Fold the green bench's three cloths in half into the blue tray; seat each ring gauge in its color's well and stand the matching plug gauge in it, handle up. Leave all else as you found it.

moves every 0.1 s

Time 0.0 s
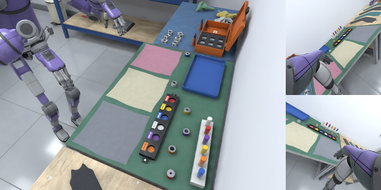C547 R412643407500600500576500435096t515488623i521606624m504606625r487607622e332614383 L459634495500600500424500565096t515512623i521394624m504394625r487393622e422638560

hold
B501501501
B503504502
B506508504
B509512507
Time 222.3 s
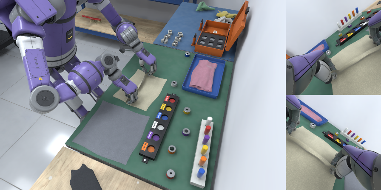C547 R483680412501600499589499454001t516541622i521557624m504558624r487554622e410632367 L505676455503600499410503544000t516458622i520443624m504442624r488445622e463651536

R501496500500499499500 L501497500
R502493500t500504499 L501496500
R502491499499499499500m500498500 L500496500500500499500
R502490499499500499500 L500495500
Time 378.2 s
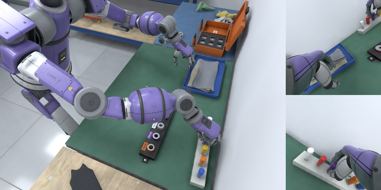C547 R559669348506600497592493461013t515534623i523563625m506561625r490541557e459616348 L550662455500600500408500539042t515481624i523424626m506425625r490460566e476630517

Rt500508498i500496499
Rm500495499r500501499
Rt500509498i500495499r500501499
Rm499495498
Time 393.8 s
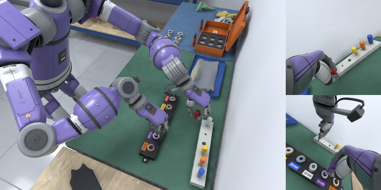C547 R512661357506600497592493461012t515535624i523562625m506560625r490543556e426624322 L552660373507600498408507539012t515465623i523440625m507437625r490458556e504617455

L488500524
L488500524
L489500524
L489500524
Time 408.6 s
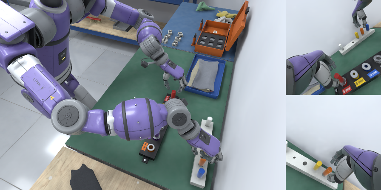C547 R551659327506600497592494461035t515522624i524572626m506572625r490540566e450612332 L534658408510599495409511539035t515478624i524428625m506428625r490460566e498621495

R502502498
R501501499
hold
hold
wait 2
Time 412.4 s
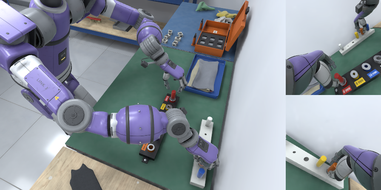C547 R552669327506600497592493461016t515532624i524563625m506564624r490540566e451616336 L534658408510599495409511539035t515478624i524428625m506428625r490460566e498621495

Rt500503499i500497499m500499499
Rt501506498i499495499m500498499r500500497
Rt501504499i500497500m500499500
hold
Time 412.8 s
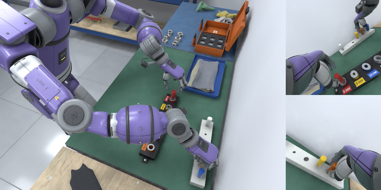C547 R552669327506600497592493461014t515533623i524562625m506563624r490540563e451616336 L534658408510599495409511539035t515478624i524428625m506428625r490460566e498621495

Rt501504499i499497499m500499500r500500497
Rt501506499i499496499m500498499
Rt501507498r500500497
Rt501508498i499495499m500497499r500501497
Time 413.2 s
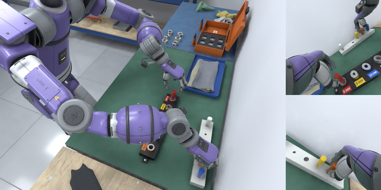C547 R552669327506600497592493461013t515533624i524562625m506562624r490540560e451616336 L534658408510599495409511539035t515478624i524428625m506428625r490460566e498621495

Ri499494498
Rr500501498
Rr500501498
hold
hold
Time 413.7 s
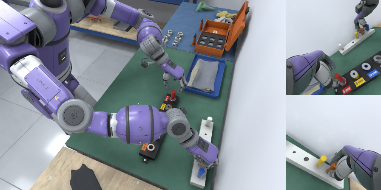C547 R552669327506600497592493461013t515533624i523561625m506562624r490542556e451616336 L534658408510599495409511539035t515478624i524428625m506428625r490460566e498621495

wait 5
R500499500
R500497500
R500495500
R500495500
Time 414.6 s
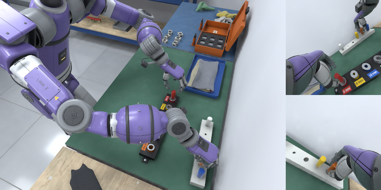C547 R552668327506600497592493461013t515533624i523561625m506562624r490542556e451616336 L534658408510599495409511539035t515478624i524428625m506428625r490460566e498621495

R500494500
R500493500
R500493500t501509498m500497499r500501499
R500494500t501510497i499494498m500496498
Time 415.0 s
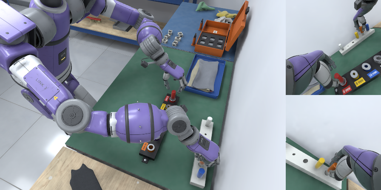C547 R552666327506600497592493461013t515533624i523561625m506562624r490542556e451615335 L534658408510599495409511539035t515478624i524428625m506428625r490460566e498621495

R500494500t501512496i499493498m500495498
R500494500
R500494500
R500494500
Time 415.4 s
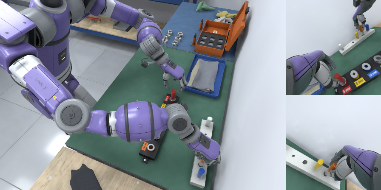C547 R552663327506600497592493461012t515534624i524561625m506561624r490543555e451614334 L534658408510599495409511539035t515478624i524428625m506428625r490460566e498621495

R500494500
R498494500
R497495501
R493496503
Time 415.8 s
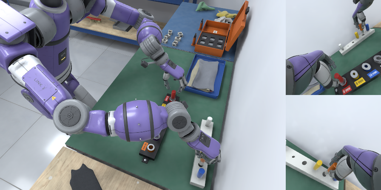C547 R551661327506600497592493461012t515534623i524561625m506561624r490543555e450613333 L534658408510599495409511539035t515478624i524428625m506428625r490460566e498621495

R490497505
R487498505 L501500499
R485499506e486502488 L502499497501500501500
R482499507e484502487 L505499494e505495493
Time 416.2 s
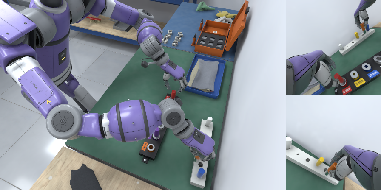C547 R546660329506600497592493461012t515534623i524561625m506561624r490543555e446615329 L534658407509599495408510539035t515478624i524428625m506428625r490460566e499621494

R479499508 L508498492501500501500e505495491
R477500509 L511498489501500502500
R477500509 L513499486
R476501509 L517499482
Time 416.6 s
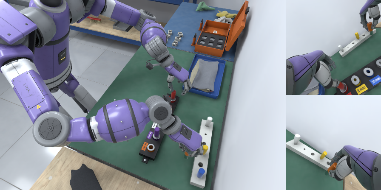C547 R537660333506600497592493461012t515534623i524561625m506561624r490543555e438617324 L538658403507600497408507539035t515478624i524428625m506428625r490460566e501620489

R477500508 L518500480500500500500
R476500509 L520500477
R476500509 L521500475500500500500
R477500508t502511497 L521500475
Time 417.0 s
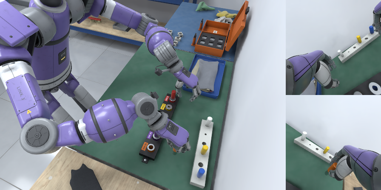C547 R527660336507600497592493461012t515534623i524561625m506561624r490543555e430619321 L547658394506600497408507539035t515478624i524428625m506428625r490460566e503620478

R477500508 L521500475
R477500508 L521500476e505493472
R477500509e484499492 L521500476e504491471
R478500508e485498492 L522500475
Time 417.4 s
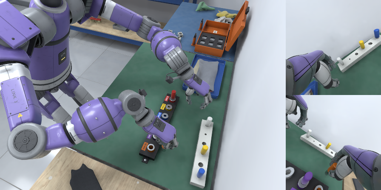C547 R517660340506600497592493461012t515534624i524561625m506561624r490543555e423620317 L556658383506600498408506539035t515478624i524428625m506428625r490460566e505617466

R480500507 L521500475
R483503506 L519502477
R487502505 L517501480
R491502504 L513502485
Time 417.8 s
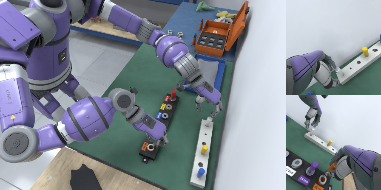C547 R510661342506600497592493461012t515534624i524561625m506561624r490543555e418620316 L564658373506600497408506539035t515478624i524428625m506428625r490460566e505614452

R493502503 L510502489
R494502503 L507502493
R494502502 L504502496
R496501501 L502501498
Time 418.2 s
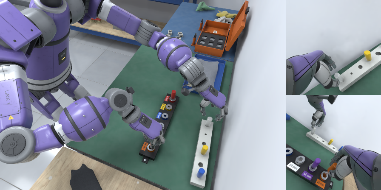C547 R507661344506600497592493461012t515534624i524561625m506561624r490543555e416620315 L567659370506600497408507539035t515478624i524428625m506428625r490460566e504612447

R498501501 L501501499
hold
hold
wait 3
L500501500
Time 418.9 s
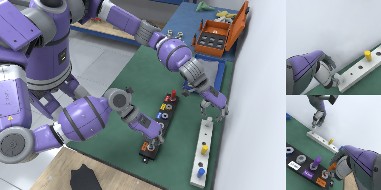C547 R506662344506600497592493461012t515534624i524561625m506561624r490543555e416620315 L567659370507600497408507539035t515478624i524428625m506428625r490460566e503612446

L500502500
L500505500
L500507500
R499500500t503512496 L500508500
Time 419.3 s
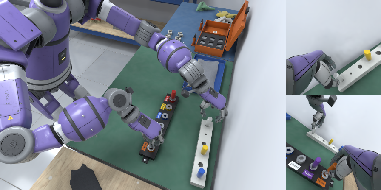C547 R506662344506600497592493461012t515534624i524561625m506561624r490543555e416620315 L567661370506600497408507539035t515478624i524428625m506428625r490460566e503613446

L500509500
L500510500
L499510500
L499509500
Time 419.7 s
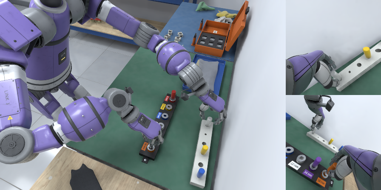C547 R506662344506600497592493461012t516534624i524561625m506561624r490543555e416620315 L567665370506600497408507539035t515478624i524428625m506428625r490460566e502614445

L500509500
L500508500
L500507500
L500505500t501495500i499502500m500502500r500500499
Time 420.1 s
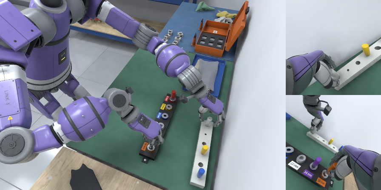C547 R506662344506600497592493461012t516534624i524561625m506561624r490543555e416620315 L567668370506600497408507539035t515478624i524428625m506428625r490460566e501615445

L500504500t501500500i500499500m501500500r500499500
Lt500501500i500500501m500501500
Li500499500
Lt500499500i500503500m500502500
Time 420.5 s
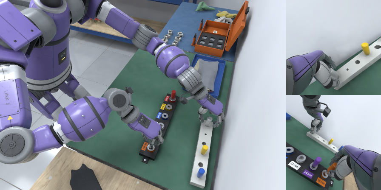C547 R506662344506600497592493461012t516534624i524561625m506561624r490543555e416620315 L567669370506600497408507539034t515478624i524428626m506429625r490459566e501616444

Rt501511497i499492498 Lt500496500
Lt500499500i500502500r500501500
Lt500497500i500502500m500502500
Lt500499500i500502500m500502500
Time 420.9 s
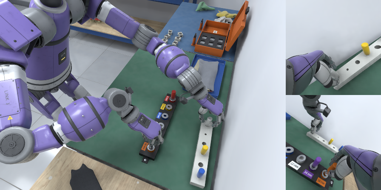C547 R506662344506600497592493461012t515534624i524560625m506561624r490543555e416620315 L567669370507600497408507539028t515475624i524432625m506431625r490460566e501616444

Lt500498500m500501500
Lt500493499i500504499m500503499r500499498
Lt500499500i500501500m500501500r500499500
Lt500495499i500503499m500503499r500500499
Lt500503501i500499501m500499501r500500501
Lt500497500i500501500m500501500r500501500
Lt500501501m500501501r500500501
Lt500497500i500502500m500502500
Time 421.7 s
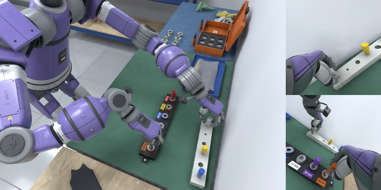C547 R506662344506600497592493461012t515534624i524560625m506561624r490543555e416620315 L567669370507600497408507539020t515470624i524435625m506434625r490460566e501616444

Lt500493498i499504499m500504499r500500498
Lt499500500i500501500m500501500r500501500
Lt500496499i500501499m500502499r500500499
Lt501492498i500503499m500505498r500499498
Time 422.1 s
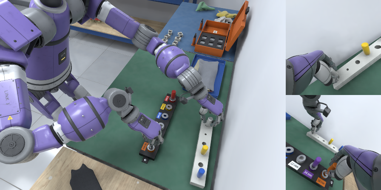C547 R506662344506600497592493461012t515534624i524560625m506561624r490543555e416620315 L567669370507600497408507539016t515468624i523437625m506436625r490460565e501616444

Lt501487496i499505499m500506498r500500497
Lt501489497r500500497
Lm499507498r500500497
Lt500490497i500505499r500500497
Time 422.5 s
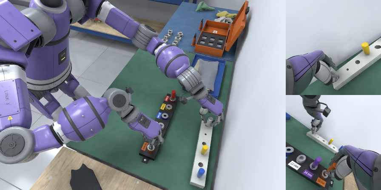C547 R506662344506600497592493461012t515534624i524560625m506561624r490543555e416620315 L567669370507600497408507539012t516465623i523439625m506437625r490460561e501616444

Lr500500497
Lt500489497r500499497
hold
hold
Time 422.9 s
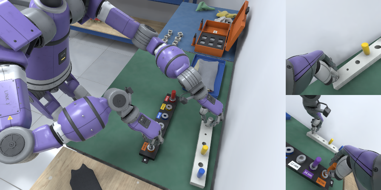C547 R506662344506600497592493461012t515534624i524560625m506561624r490543555e416620315 L567669370506600497408507539012t515465624i524440625m506437625r490459558e501616444

Li499505498m500508497r500499498
hold
hold
hold
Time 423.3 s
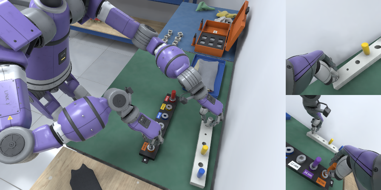C547 R506662344506600497592493461012t515534624i524560625m506561624r490543555e416620315 L567669370506600497408507539012t515465624i524440624m506438625r490458556e501616444

hold
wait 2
L500499500
hold
L500497500
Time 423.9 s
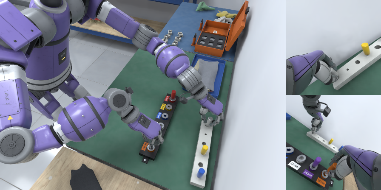C547 R506662344506600497592493461012t515534624i524560625m506561624r490543555e416620315 L567669370506600497408507539012t515466624i524440624m506438625r490458556e501616444

L500496500
L500494500
L500494500
L500494500
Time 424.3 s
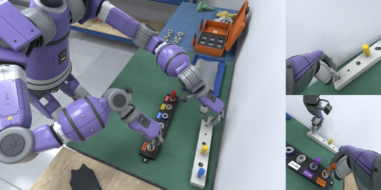C547 R506662344506600497592493461012t515534624i524560625m506561624r490543555e416620315 L567667370506600497408507539012t515466624i524440624m506438625r490458556e502615445

L500494500
L500493500
L500493500
L500494500
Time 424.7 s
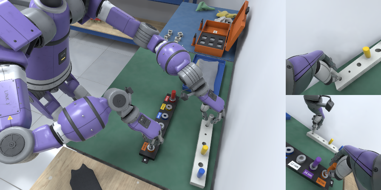C547 R506662344506600497592493461012t515534624i524560625m506561624r490543555e416620315 L567665370507600497408507539012t515466624i524440624m506438625r490458556e502614445

L500494500
L500494500
Rt503512496i498492497 L500494500
L499495501
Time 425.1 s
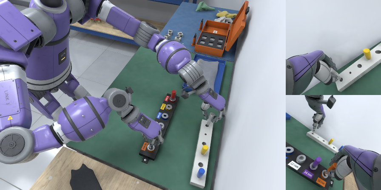C547 R506662344506600497592493461012t516534624i524560625m506561624r490543555e416620315 L567662370507600497408507539012t515466624i524440624m506438625r490458556e503614446

L497495501e503496505
L494495503
L490496504
L487498506
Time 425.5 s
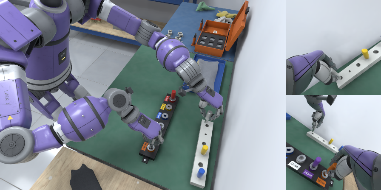C547 R506662344506600497592493461012t516534624i524560625m506561624r490543555e416620315 L564660371507600497408507539012t515466624i524440624m506438625r490458556e504613449

L485499506
L484499507
L483499507t500488496i499504499r500499500
L482500508
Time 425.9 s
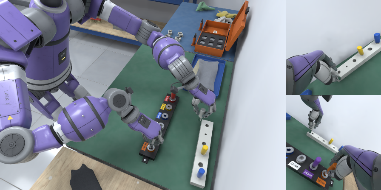C547 R506662344506600497592493461012t516534624i524560625m506561624r490543555e416620315 L557660374507600497408507539012t515465624i524440624m506438625r490457556e504616455

L481500508
L481500508
Rt501512496m500497499 L482500508
L482500508
